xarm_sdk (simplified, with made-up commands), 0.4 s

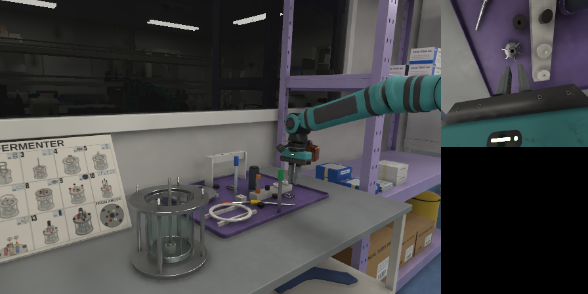R 727 -94 866, -1 6 -100, 99 11 0, 14. Base. Camera 18 842 1212, 77 -61 -19, -62 -78 2
arm.set_servo_cartesian([726.6, -93.8, 866.5, -179.9, -3.5, 96.2])
arm.set_gripper_position(108)
base.move(0.0, 0.0, 0.0)

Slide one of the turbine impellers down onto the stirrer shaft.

arm.set_servo_cartesian([728.0, -94.2, 856.9, -180.3, -2.9, 98.2])
base.move(0.0, -0.1, 0.0)
